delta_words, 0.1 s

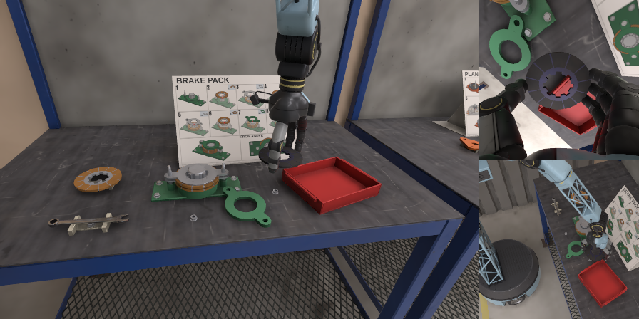R 131 329 639, 0 100 2, 43 -2 90, 115, tips 0 -71 176, 30 62 178, 0 67 178, -30 59 178. Base. Camera 447, 2 49 87, 100 -4 0

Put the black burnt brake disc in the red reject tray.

R right 56 up 1 away 5 cw 8 close 15t500530500i500482500m500480500r500489500 B500500500
